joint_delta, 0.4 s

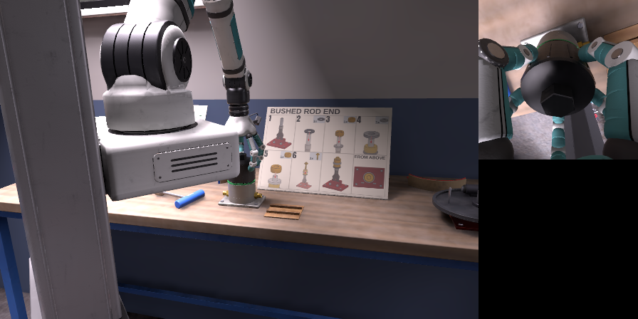R joints -47 42 101 0 37 166, 430 395 948, 0 0 -100, -49 -87 0, 85, tips 0 -50 147, 47 -15 147, 29 41 147, -30 42 147, -49 -16 147. Torso joints 798. Camera -113 -629 1268, 45 86 -26, 88 -47 -4

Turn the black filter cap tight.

R501500499500500298507t500496500i504498500m503502500r498503500l496499500
